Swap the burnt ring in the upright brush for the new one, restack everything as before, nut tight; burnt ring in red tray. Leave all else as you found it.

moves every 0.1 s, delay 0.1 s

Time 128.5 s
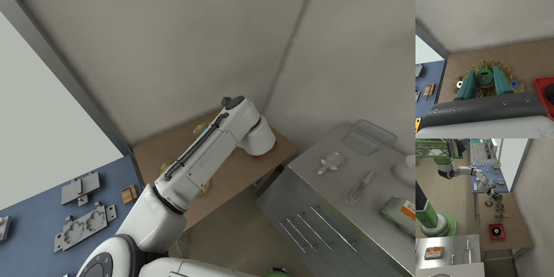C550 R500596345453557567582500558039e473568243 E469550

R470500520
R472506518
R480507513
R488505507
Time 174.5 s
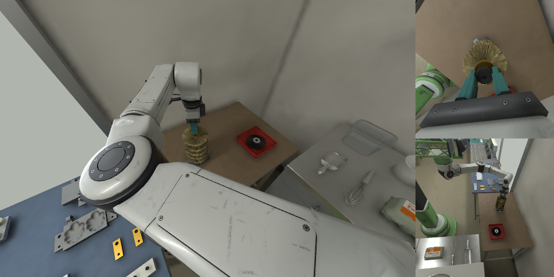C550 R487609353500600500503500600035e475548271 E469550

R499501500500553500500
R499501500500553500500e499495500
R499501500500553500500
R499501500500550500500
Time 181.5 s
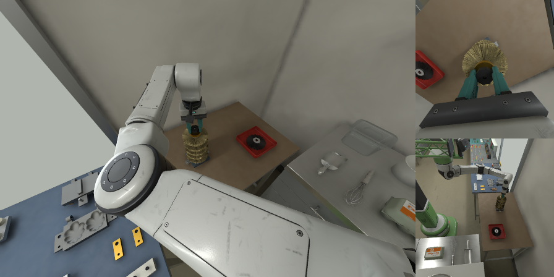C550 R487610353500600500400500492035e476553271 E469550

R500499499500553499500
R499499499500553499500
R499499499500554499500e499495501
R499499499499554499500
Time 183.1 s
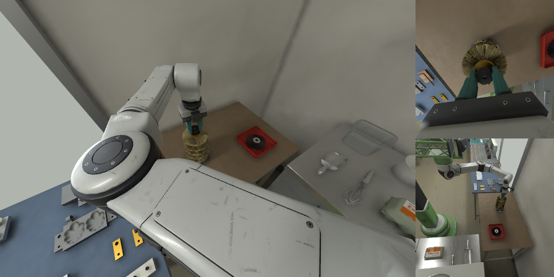C550 R487610352500600500593500538035e474545271 E469550

hold
R499499500500500500512
hold
hold
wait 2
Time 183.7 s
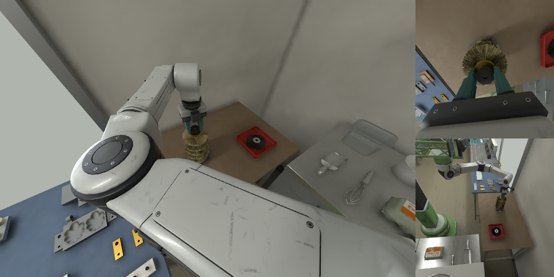C550 R487610353500600500593500537045e474545271 E469550

hold
R501500500500488500500
R501500500500467500500e500500500
R500500500500452500500
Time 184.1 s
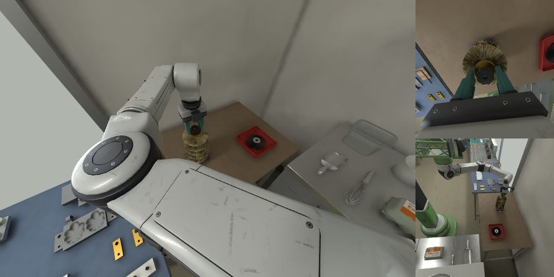C550 R487610353501600500587500549047e474545271 E469550

R500499500499447500500
R500500499499447500500e501503501
R500500500500447501500
R500500500500447501500
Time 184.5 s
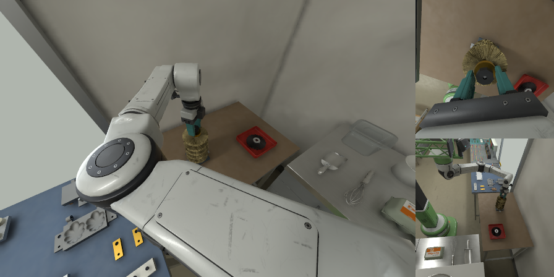C550 R487610352500600500528500596047e475546271 E469550

R501500500500447500500e500503498
R501499500500446500500
R500499499500446500500
R500500500500447500500e501505500
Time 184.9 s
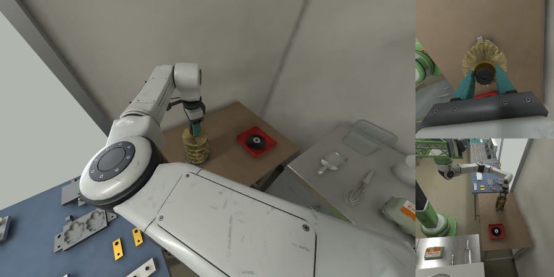C550 R487610353500600500452500588047e475548271 E469550

R500500500500447500500
R500499500500447500500
R501499499500447500500e501504500
R500499499500447500500
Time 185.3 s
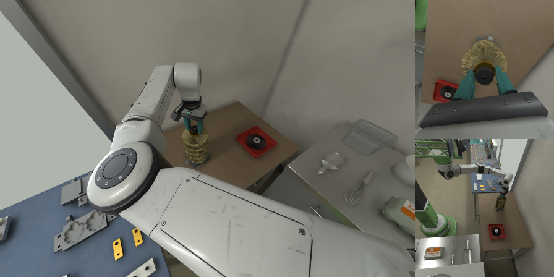C550 R487610352500600500404500528047e475551271 E469550

R500500500500447500500
R500500500500446500500e502506501
R500500500499446500500
R500499500500447500500
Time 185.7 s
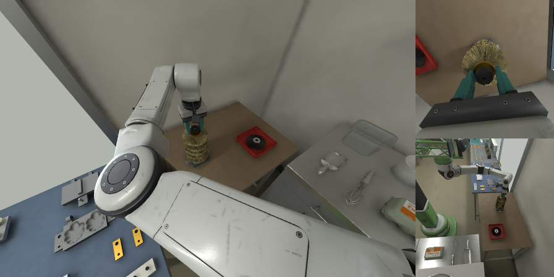C550 R487610352500600500412500452047e476553270 E469550

R501500500500447500500e502507500
R501500500500447500500
R500499500500447500500e502506500
R500500500500447500500
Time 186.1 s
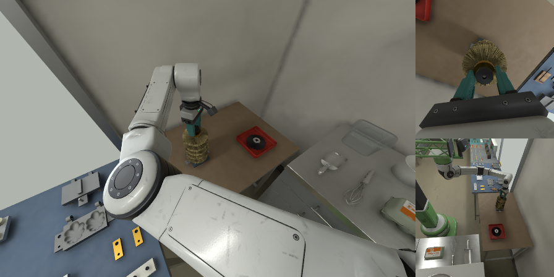C550 R487610353500600500472500404047e477556271 E469550

R501500499500447500500e502507500
R501500500500447500500
R500499500500446500500
R500500500500446500500e504508501
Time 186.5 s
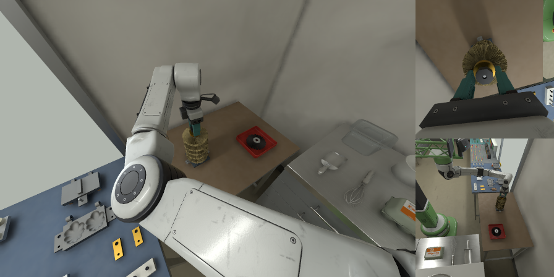C550 R487610353500600500548500412047e478559271 E469550

R500500500500447500500
R500500500500459500500
R500500500500479500500
hold
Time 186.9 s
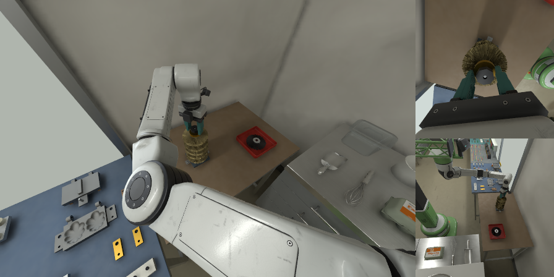C550 R487610353500600500592500460047e480563271 E469550

hold
R500499499500501500460
R500499499500500500460
R500499500500500500460
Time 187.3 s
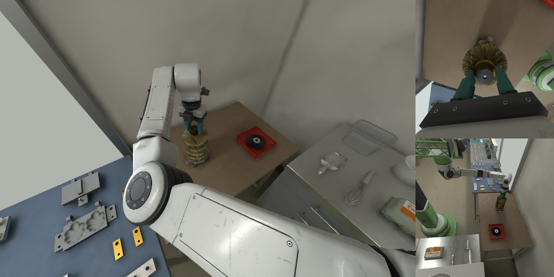C550 R487610352500600500592500461047e480564271 E469550

hold
R500500500500500500461
hold
R500500500500512501500
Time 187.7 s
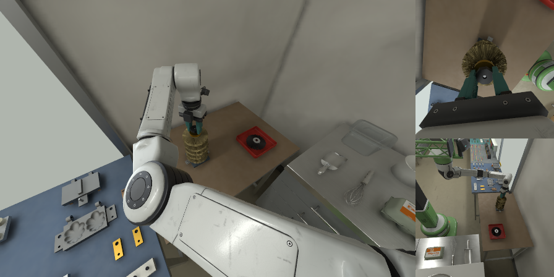C550 R487610352501600500592499461035e480564271 E469550

R500500500500533501500e496491500
R500500500500548500500
R500500500500552500500
R500500500500553500500e496491499
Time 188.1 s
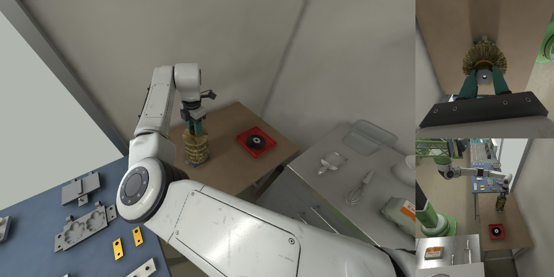C550 R487610352500600500562499422035e479561271 E469550

R500500500500553500500
R500500500500553500500
R500500500500554500500e497491500
R500500500500554500500
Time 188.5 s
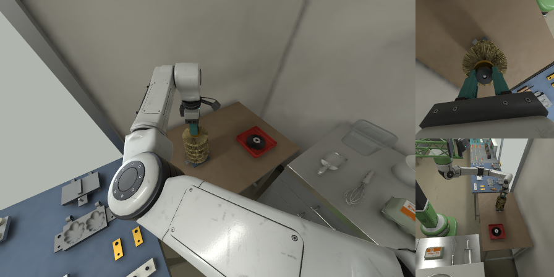C550 R487610353500600499489499401035e478558271 E469550

R500500500500553500500
R500500499500553500500e497492499
R500500499500554499500
R500500499500554499500
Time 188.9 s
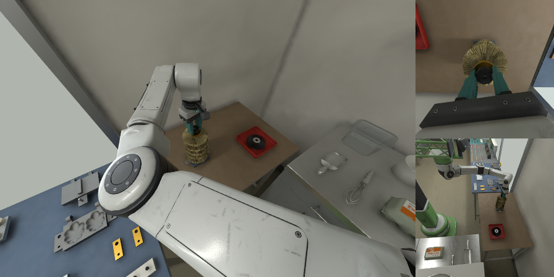C550 R487610353500600500422499438035e477554271 E469550

R500500499500553499500e498494499
R500500499500553499500
R500500499500553499500
R500500499500553499500e498493500
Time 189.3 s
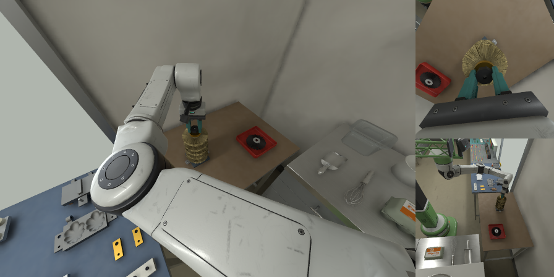C550 R487610353500600500401500511035e476551271 E469550

R499500499500553499500
R499500499500554499500
R499500499499554499500e499495500
R499500499499553500500
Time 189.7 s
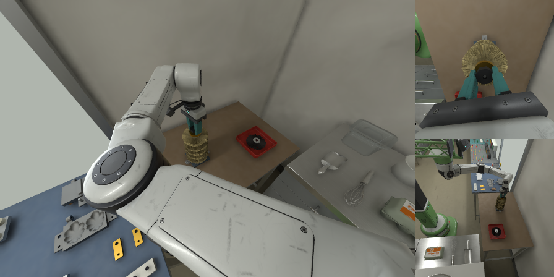C550 R487610353500600500438500579035e475549271 E469550

R499500499499553500500
R499500499499553500500e499493500
R499500499499553500500
R499500499499553500500
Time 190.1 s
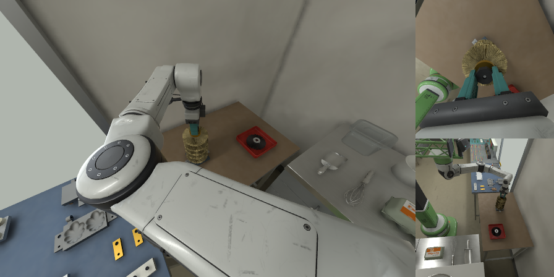C550 R487610353500600500511500599035e475547271 E469550

R499500500499553500500
R499500500499554500500e500494502
R499500500500554500500
R499500500500542500500
